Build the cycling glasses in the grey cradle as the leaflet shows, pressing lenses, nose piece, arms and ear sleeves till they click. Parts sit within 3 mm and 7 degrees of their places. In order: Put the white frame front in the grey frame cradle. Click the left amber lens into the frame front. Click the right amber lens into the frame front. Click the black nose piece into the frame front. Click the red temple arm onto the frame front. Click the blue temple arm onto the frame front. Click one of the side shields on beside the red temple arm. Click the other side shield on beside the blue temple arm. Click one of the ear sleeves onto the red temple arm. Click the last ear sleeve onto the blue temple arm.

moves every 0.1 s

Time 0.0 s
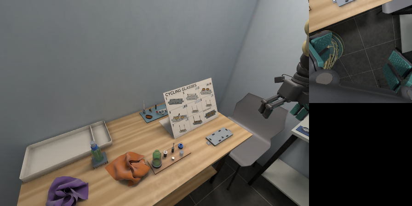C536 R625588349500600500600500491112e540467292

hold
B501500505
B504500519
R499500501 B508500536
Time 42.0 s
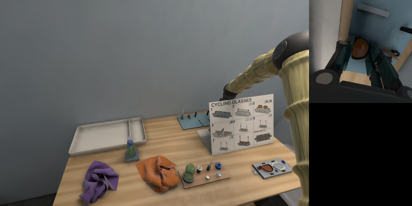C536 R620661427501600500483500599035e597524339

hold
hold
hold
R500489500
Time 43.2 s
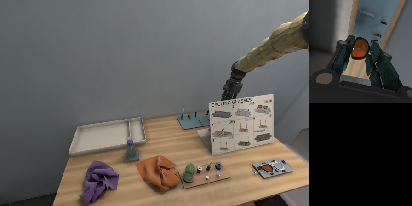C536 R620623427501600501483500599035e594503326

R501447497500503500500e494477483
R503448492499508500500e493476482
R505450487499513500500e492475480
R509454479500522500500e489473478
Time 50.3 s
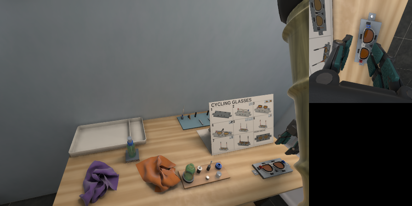C536 R658631347499600500506500400044e573494325

R487458530500516501500
R487460532500517501500
R485462536500518501500e464507507
R484465538500519500500
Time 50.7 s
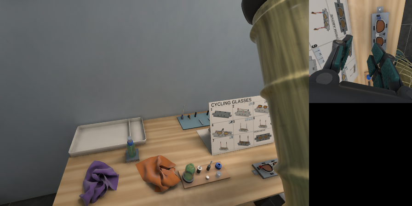C536 R651613362498600501479500402044e556494326

R483468539500520501500
R483469540500521501500
R483471541500521501500
R482472542500522501500e480514509
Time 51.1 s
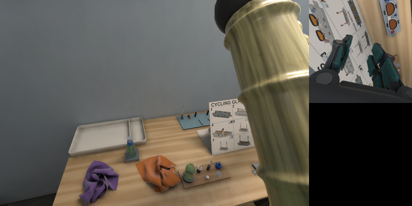C536 R644600380498600501449500414044e545498329

R481474543501522501500e482515510
R481476544501523500500e485515509
R481479544501524500500e489516510
R481485547501524501500e492519512
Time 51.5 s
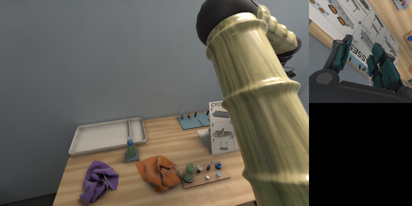C536 R636589399498600502422500437044e538505334

R480492548501525501500e495522514
R481503548501525500500
R481515546501524500500
R483528541502521500500
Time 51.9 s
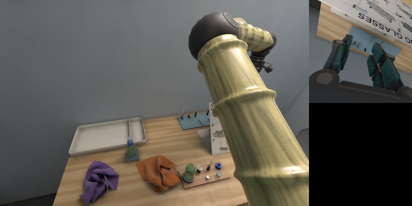C536 R627592419499600503405500469044e537516340

R486538534502517500500e499531516
R489545526501514501500e499532515
R491549521501511500500e500530514
R494551515501508500500e500528511
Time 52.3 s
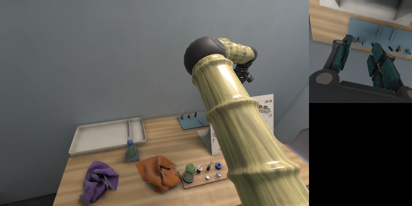C536 R622612431499600504401500489044e536530347

R496553511501506500500e501528510
R498554508501504500500e502528510
R498554506501503500500e502527509
R498553503501502500500e502526508
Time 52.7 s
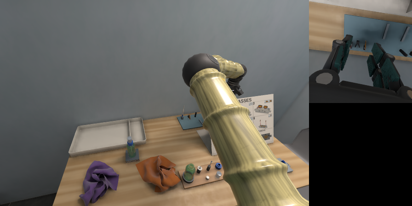C536 R621635434499600504400500495044e537542351

R498550502501501500500e503525507
R499540501e502521505
R500528500
R500514499
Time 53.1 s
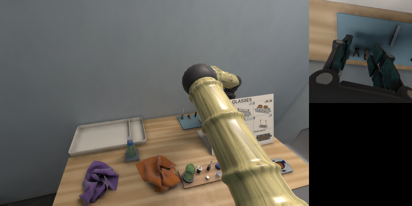C536 R621651434499600505400500496044e539551354

hold
hold
hold
hold
R500499500500500500474
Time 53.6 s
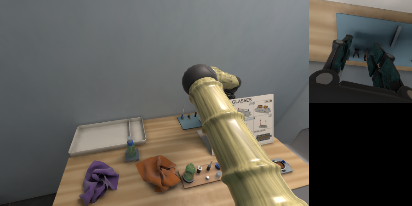C536 R621651434500600505400500496044e539552354

hold
hold
hold
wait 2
R500504501
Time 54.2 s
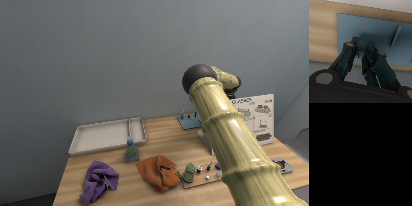C536 R621651434499600505400500496018e539552354

R501511503
R502515503
R501515502
R500513501
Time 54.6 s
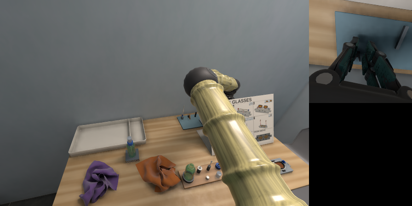C536 R622657435499600505400500496018e541555355

R499513500
R500510500
R500505500
hold
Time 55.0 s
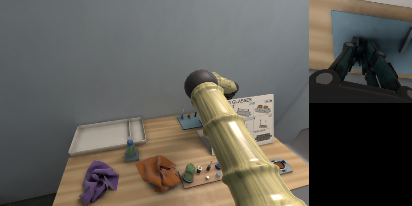C536 R622661436499600505400500496018e542557355

hold
R499499500500500500482
hold
hold
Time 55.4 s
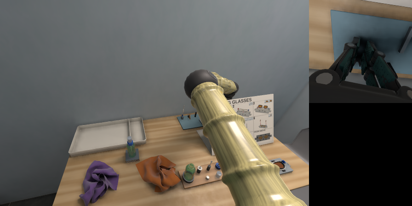C536 R622661436499600505400500496010e542557355

hold
hold
hold
R500488499e496496499
R500475499
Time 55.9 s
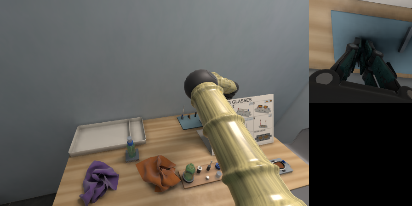C536 R622659435499600505400500496009e541557355

R500461499
R500452498500499500500e495475494
R501446497500497500500e493473492
R501445496500495500500e496472492
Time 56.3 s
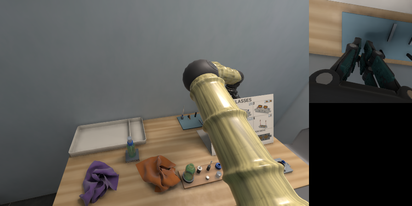C536 R622640435500600506400500494010e538546352

R502446494499493500500e498471491
R503447491499491500500e499470490
R503447489499488500500e499470489
R504447486500485500500e500468487
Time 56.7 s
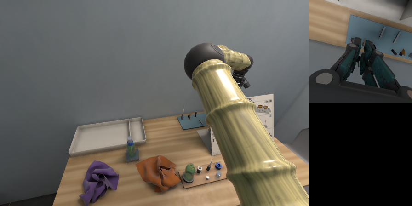C536 R623616431499600505402500480010e537532348

R506449481500480500500e501466486
R507452476499475500500e502465484
R509456471499469500500e504464482
R511463466499463500500e505464480
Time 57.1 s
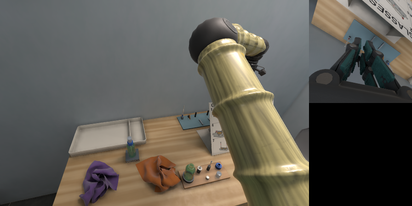C536 R626595421498600505416501445010e538517340

R512473461499459500500e506465480
R513482459499458500500e508467480
R513492459499457500500e510469480
R513499459499456500500e512471480
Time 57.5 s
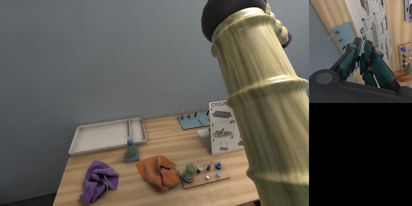C536 R632586404496600502466501406010e541502331

R513505460499456500500e514474481
R513509460499457500500e516475481
R513513459499457500500e518475480
R513516459500457500500e521476479
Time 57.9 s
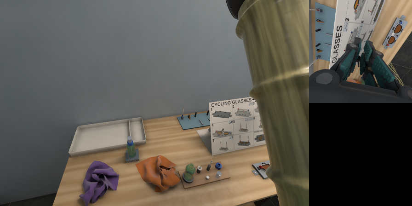C536 R638590386495600499531500405009e548490322

R513520459500457500500e524477478
R513524459500457500500e528479478
R512529460499457500500
R512533461499459499500
